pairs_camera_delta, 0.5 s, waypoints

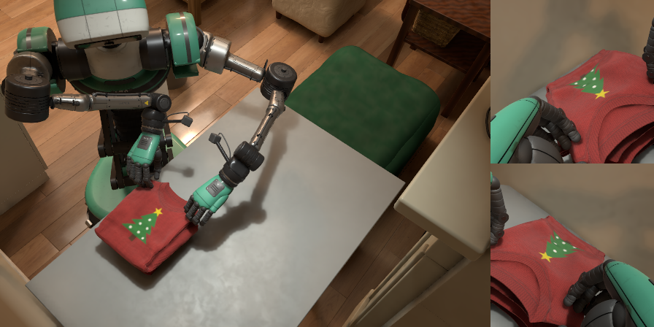R -265 47 1271, 3 78 62, -40 58 -71, 23, tips 15 28 124, 21 65 125, 4 66 126, -13 67 122, -28 68 109. L -134 127 1221, -33 57 75, 65 -43 62, 23, tips 15 -28 125, 21 -66 125, 4 -66 125, -13 -66 122, -28 -68 109. Base. Camera 1952, 5 -56 -83

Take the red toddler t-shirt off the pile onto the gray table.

R: position x=+0 y=+1 z=+1 grip=-1 thumb thumb_x=+0 thumb_y=+0 thumb_z=+0 index index_x=+0 index_y=+0 index_z=+0 middle middle_x=+0 middle_y=+0 middle_z=+0 ring ring_x=+0 ring_y=+0 ring_z=+0 little little_x=+0 little_y=+0 little_z=+0 | L: position x=+0 y=+1 z=+3 thumb thumb_x=+0 thumb_y=+0 thumb_z=-1 index index_x=+0 index_y=+0 index_z=+1 middle middle_x=+0 middle_y=+0 middle_z=+0 ring ring_x=+0 ring_y=+0 ring_z=+0 little little_x=+0 little_y=+0 little_z=+0 | base forward=+0 left=+0 turn_left=+0.0
